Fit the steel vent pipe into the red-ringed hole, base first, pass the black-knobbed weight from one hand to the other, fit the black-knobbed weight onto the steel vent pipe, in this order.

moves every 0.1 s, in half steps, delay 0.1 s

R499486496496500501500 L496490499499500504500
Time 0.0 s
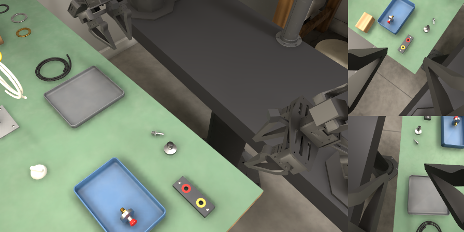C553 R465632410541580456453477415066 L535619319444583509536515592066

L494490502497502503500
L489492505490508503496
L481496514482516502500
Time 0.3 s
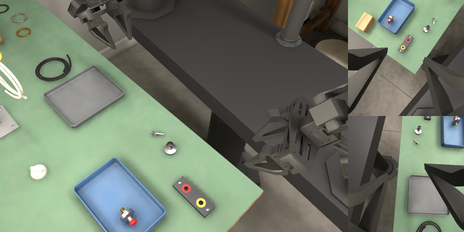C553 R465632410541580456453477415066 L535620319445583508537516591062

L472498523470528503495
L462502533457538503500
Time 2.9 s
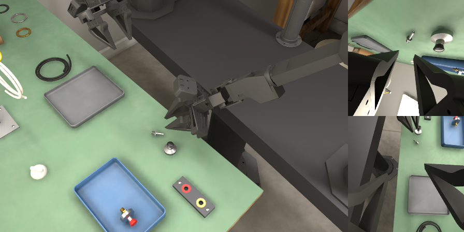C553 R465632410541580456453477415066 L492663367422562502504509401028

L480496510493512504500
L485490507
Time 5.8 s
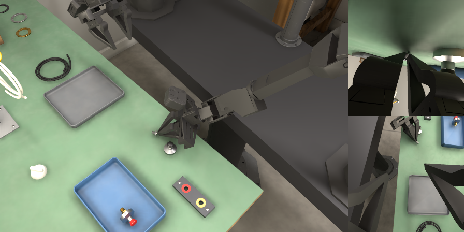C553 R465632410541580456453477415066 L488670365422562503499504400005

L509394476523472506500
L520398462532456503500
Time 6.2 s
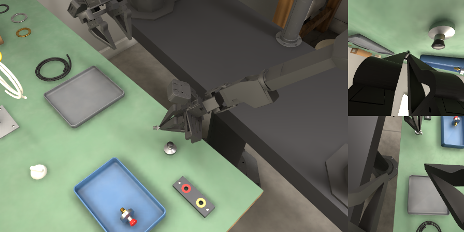C553 R465632410541580456453477415066 L491660360422563496518516403005

L527412446551434497500
L525418446553436496500
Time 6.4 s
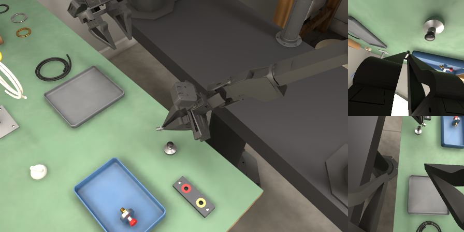C553 R465632410541580456453477415066 L494654355426566490539530413005

L525426446555436495500
L524434449557438495500
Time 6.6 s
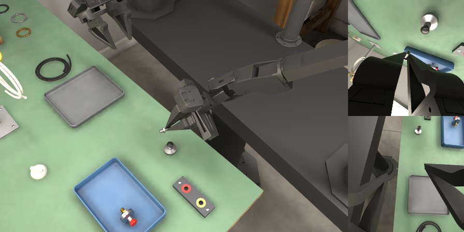C553 R465632410541580456453477415066 L496651352429569487550538422005

L524442451558440492500
L523446453560442492500
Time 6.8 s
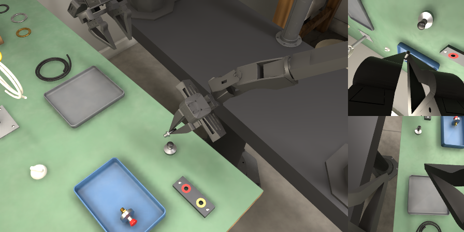C553 R465632410541580456453477415066 L499648347435575486567547443005

R500488494 L521452454562442489500
R504488486496502499500 L518458457564442489500
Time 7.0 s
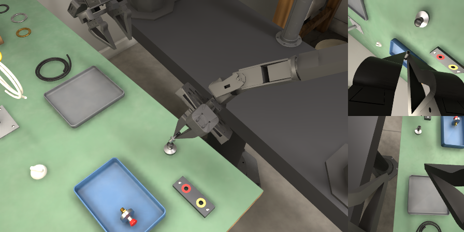C553 R465632410541580456453477415066 L501648343440579488575551457005

R509490476495504497495 L516466457565444488500
R521496454496508495500 L515476460565444488500
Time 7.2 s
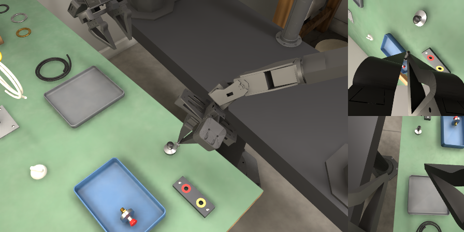C553 R465632409541580456452478415066 L503647340446584492583551478005

R533500431496512493489 L515484460565446488500
R549508407496516489500 L516492464565446486500
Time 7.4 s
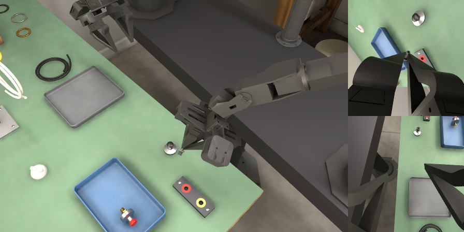C553 R467633405541579455449479417066 L505648336452587499587548500005

R559514394496518487483 L518502465565448486500
R565522386496520487500 L518510465564446484500
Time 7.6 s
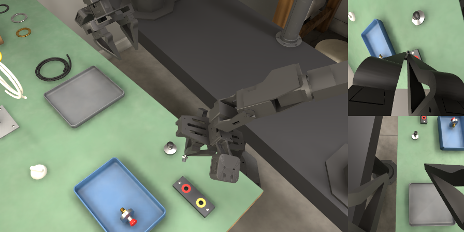C553 R473636396542578453442482420049 L507650332456589510588540525005

R567528385498522486496 L520520462564446484500
R564532390497524484500 L518528463562446485500
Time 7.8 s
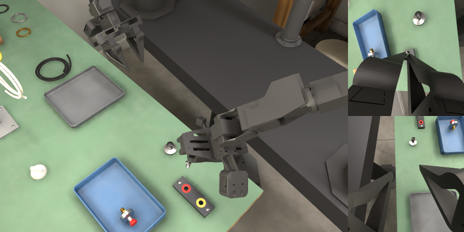C553 R478640387542576451437485424045 L509652329458589520584530545005

R560534396497524484500 L518532465563448487500
R554536397497524484500 L517530466562446489500
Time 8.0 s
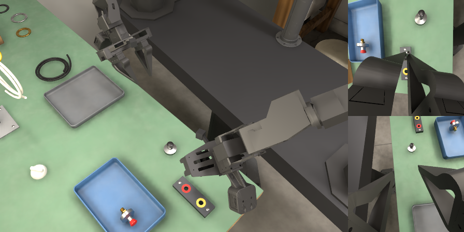C553 R482643382542575449433488427045 L510654327458587526580521557005

R552540396498524486497 L514528464562446491500
R552544398498524486500 L509530468556450493500
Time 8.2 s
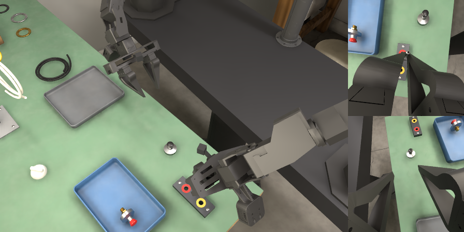C553 R487649372541574446426493433042 L512658323456582536568505573005

R556548403497524484500 L502530474549456495500
R552544411495522485500 L495526485535466498500
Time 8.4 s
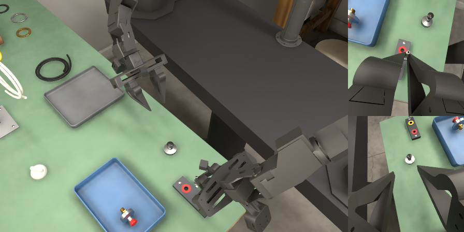C553 R492654365541573444422496438042 L512660321453578541559494580005

R546536419496520487500 L490520495523476499500
R534522433495516491500 L487514500
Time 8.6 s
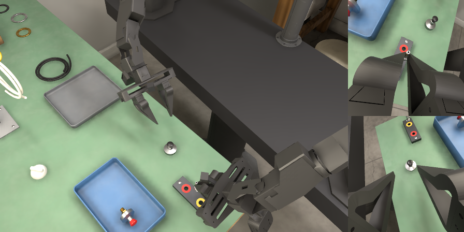C553 R495659360540571443418500442042 L512662321451576543554489583005

R524510449494512494500 L486510502505494503500
R514496464
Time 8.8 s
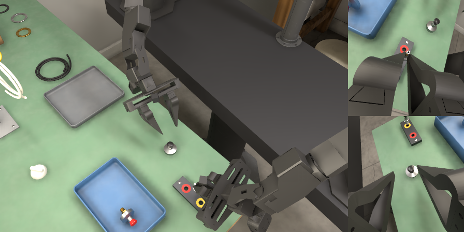C553 R497661357539571441417501445042 L511664321450575543553488584005

hold
hold
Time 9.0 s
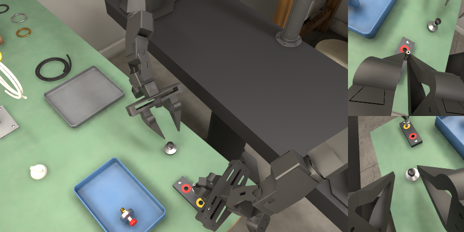C553 R498662356539570441416501445042 L511664321450575543553488584005

R502480487495502497500
hold
hold
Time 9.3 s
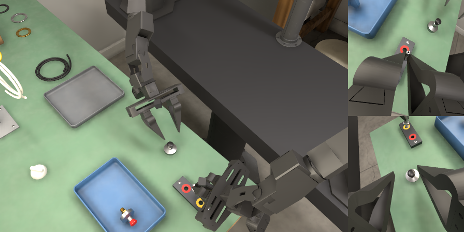C553 R498662356539570441416501445042 L511664321450575543553488584005

R498488486494500502500 L485496505501500502500
R493496485494500502496 L476498512500498500500
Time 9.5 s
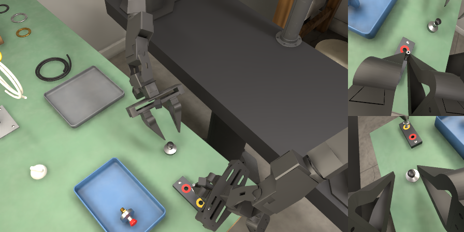C553 R498662356540570441416501446042 L511664321450575543553487584005

R490510482494498506500 L467502516502498499500
R487518479492498507500 L462504520500498500500
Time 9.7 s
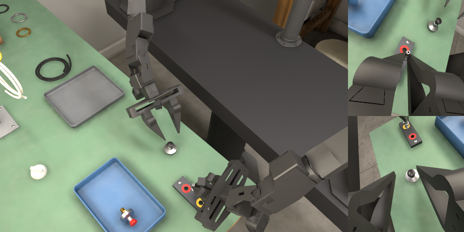C553 R497663356539571441417500445038 L510665322451575543552486584005

R489518478 L469504516500500500500
R493512479492500502497 L478502509
